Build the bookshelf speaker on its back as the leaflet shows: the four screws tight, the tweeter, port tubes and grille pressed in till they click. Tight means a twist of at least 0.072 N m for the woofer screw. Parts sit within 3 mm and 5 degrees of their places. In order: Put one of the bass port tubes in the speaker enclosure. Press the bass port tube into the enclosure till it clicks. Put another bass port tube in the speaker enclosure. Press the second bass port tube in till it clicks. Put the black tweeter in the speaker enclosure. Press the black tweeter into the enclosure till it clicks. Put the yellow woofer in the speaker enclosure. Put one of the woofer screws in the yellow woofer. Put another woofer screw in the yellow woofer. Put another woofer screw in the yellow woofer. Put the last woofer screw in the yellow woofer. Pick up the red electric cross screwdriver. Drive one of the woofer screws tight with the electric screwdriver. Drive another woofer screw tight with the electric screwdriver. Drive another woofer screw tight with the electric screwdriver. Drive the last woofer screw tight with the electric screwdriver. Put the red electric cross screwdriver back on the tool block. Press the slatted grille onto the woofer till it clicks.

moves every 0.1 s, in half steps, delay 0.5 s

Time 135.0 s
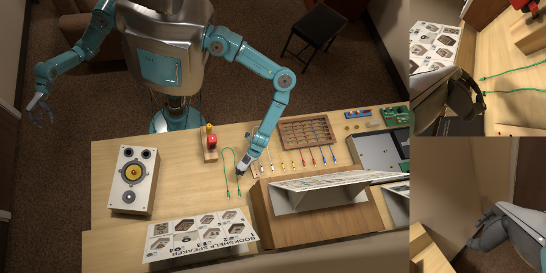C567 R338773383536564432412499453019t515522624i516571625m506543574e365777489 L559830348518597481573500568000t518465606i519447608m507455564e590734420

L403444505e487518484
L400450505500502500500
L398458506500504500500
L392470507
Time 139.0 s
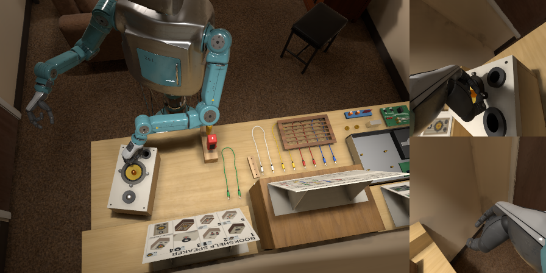C567 R338773384536564432412499453019t515522624i516571625m506543574e365777489 L430810355516597480578500562000t517466607i519448608m507455565e512768396

L498480499
L500480500
L500486500
L501494498
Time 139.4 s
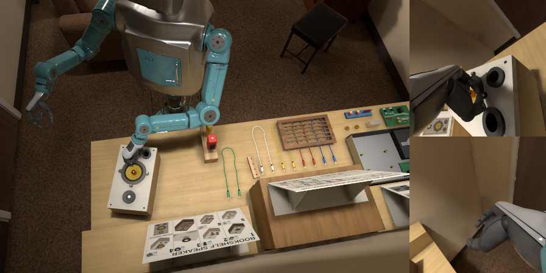C567 R338773384536564432412499453019t515522624i516571625m506543574e365777489 L430810355516597480578500562000t517466607i519448608m507455565e513768396

hold
hold
hold
hold
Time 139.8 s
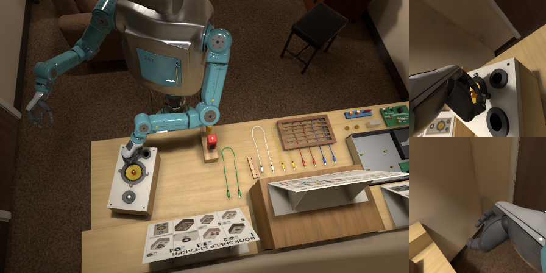C567 R338773384536564432412499453019t515522624i516571625m506543574e365777489 L430806355516597480578500562000t517466607i519448608m507455565e512767396

hold
L500502500504500498500
L498504499507500497500
L498504499507500497500
L500504500507500497500i501504498m500500499
L500504500508500499500
L501506498508500499500
L500506497508500499500
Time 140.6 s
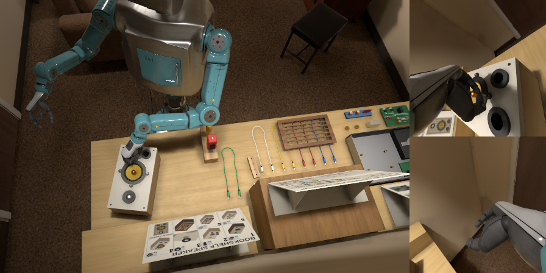C567 R338773384536564432412499453019t515522624i516571625m506543574e365777489 L431806355517597481578499562000t517466607i519448608m507455565e512767395

L498506499507500497500
L500508500
L500510500
hold
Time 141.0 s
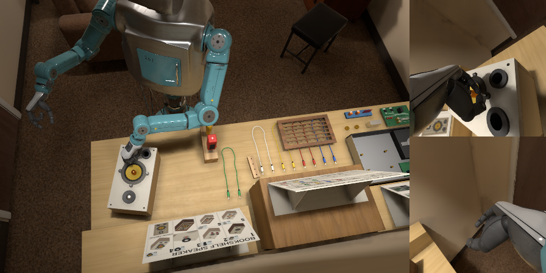C567 R338773384536564432412499453019t515522624i516571625m506543574e365777489 L430807355518597486578495562000t517466607i519448608m507455565e511766395

hold
hold
L500506500
L502510501
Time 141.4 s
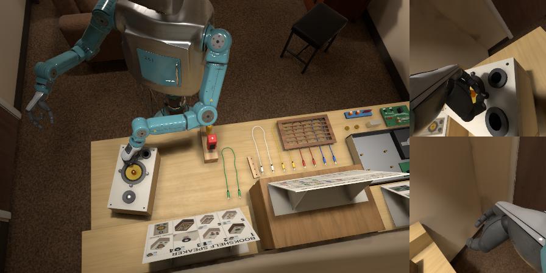C567 R338773384536564432412499453019t515522624i516571625m506543574e365777489 L430808355519598490578491562000t517466607i519448608m507455564e510765395

hold
Li500503498
Lm500500501
Lt501496498i500502499m500500502
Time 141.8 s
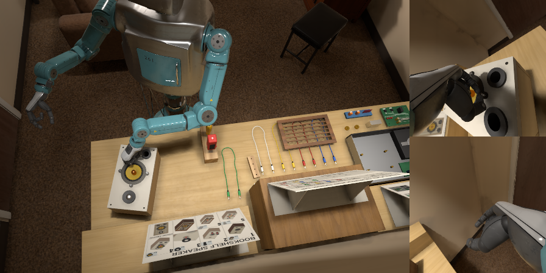C567 R338773384536564432412499453019t515522624i516571625m506543574e365777489 L430809355519598490578491562000t517466607i519448608m507455564e510766395

hold
Lm499501502
Lm499501502
Lt501497499i500501501m500501502
Lt501504507i498490511m500501512
Lt498521516i498471518m499492536
Lt498539517i501456515m497459554
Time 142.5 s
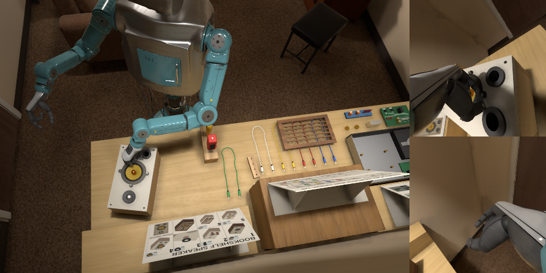C567 R338773384536564432412499453019t515522624i516571625m506543574e365777489 L431811355519598490578491562000t517466607i519448608m506456566e510766395

Lt499540509i504457510m498444545
Lt499526502i503460505m501450523
L505530496t500514498i503467499m502473504
Lt499506499i504466494m502485500
Lt500505499i505475493
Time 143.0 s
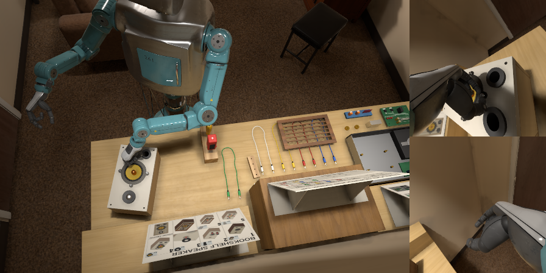C567 R338773384536564432412499453019t515522624i516571625m506543574e365777489 L430809355519598490578492562011t517476618i518443618m505457590e510766395

Li507480492
Li507487494m501495501
Lt500496501i504502501m501505501
Lt500491502i500516504m501511501
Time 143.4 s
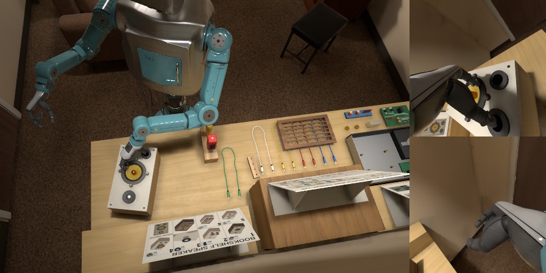C567 R339773384536564432412499453019t515522624i516571625m506543574e365777489 L430807355516598488579495562089t516509624i518408628m506401625e510766395

Lt500488501i498518504m501513501
Lt500487500m501514501
Lt500489500i498517502m501513501
Lt500489500i499506502m501513501
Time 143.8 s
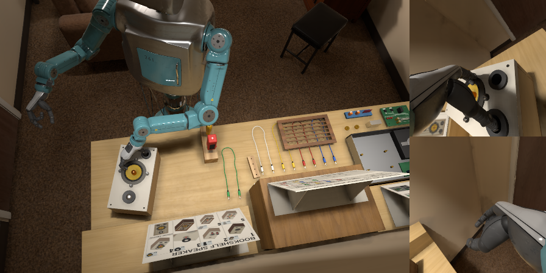C567 R338773384536564432412499453019t515522624i516571625m506543574e365777489 L430808355516598487579495562096t515512623i526388622m505398625e510766395

Lt500487500m501500501
Lt500497500i498507502m501501500
Lt501494500i498510502m501504500
Lt501494500
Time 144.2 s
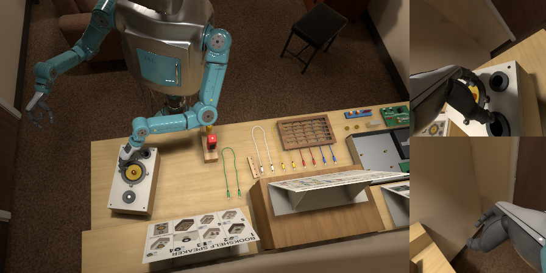C567 R338773384536564432412499453019t515522624i516571625m506543574e365777489 L428808354516598487579495561080t515498624i525396624m506409625e510766395

hold
hold
hold
hold
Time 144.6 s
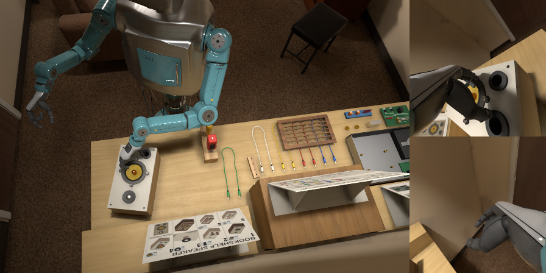C567 R338773384536564432412499453019t515522624i516571625m506543574e365777489 L429808355516598488579495561077t514494624i525396624m506408625e510766395

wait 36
L512518501
L513500502
L522480503507500493500t501495500
L549458508506504495500t501495500i498512502m500504500
L573446515504510501500t501496500i500507501m500503500
L590442522505514503500i500504500m500503500e595490487
L597442525508516503500t500504500i500501499m500500501
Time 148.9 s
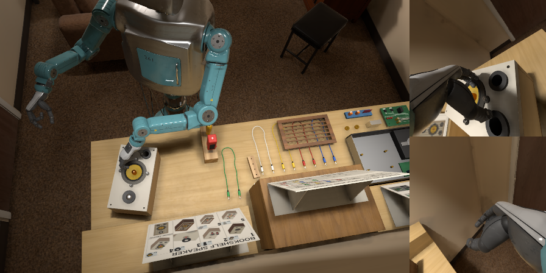C567 R338773384536564432412499453019t515522624i516571625m506543574e365777489 L429808355516598488579495561077t514494624i525396624m506409625e510766395

L599442526508516503500i500502499m500499500
L601446528505516503500i500503500
L603452527505518503500i500505500
L608464528507518505500
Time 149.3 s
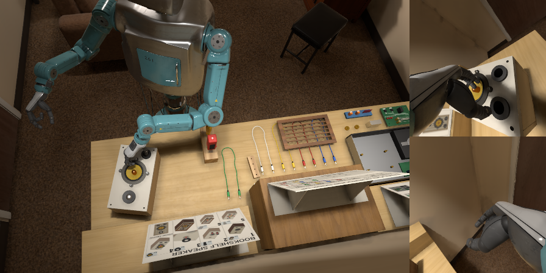C567 R338773383536564432412499453019t515522624i516571625m506543574e365777489 L438800357517598490581492558061t515487624i523408626m506415625e518765393

L611480527507518505500t500501500
L614494530507518505500
L615506528507520505500
L615512528508520506500
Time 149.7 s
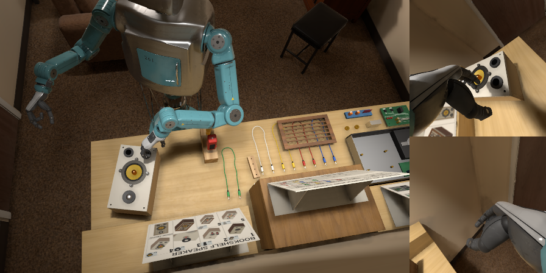C567 R338773383536564432412499453019t515522624i516571625m506543574e365777489 L458789362513599492587493548063t515490624i524411625m506415625e540762393

L614516530508518506500
L611518530507518505500
L606518527507518505500
L596516524505516503500
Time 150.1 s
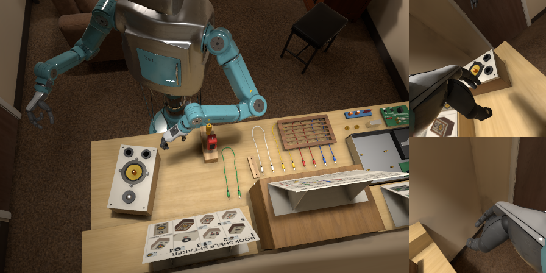C567 R338773383536564432412499453019t515522624i516571625m506543574e365777489 L480784368508599494593495536062t515491624i524415625m506414625e564755401

L573512518503512502500
L549508510503508502500
L522504503
hold
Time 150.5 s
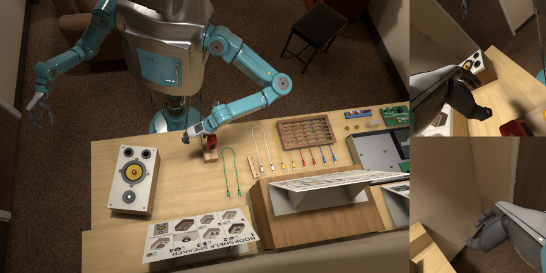C567 R338773384536564432412499453019t515522624i516571625m506543574e365777489 L503787375503600498597497523062t515492624i524415625m506414625e587737416

hold
hold
hold
hold
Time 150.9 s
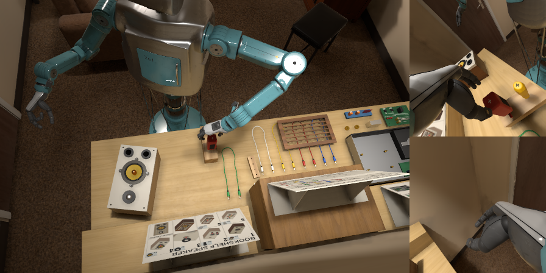C567 R338773384536564432412499453019t515522624i516571625m506543574e365777489 L519789379501600500599499514062t515492624i524415625m506414625e593715422

hold
L502520501
L503540502499500502500
L502554504
L502560501
L500562500
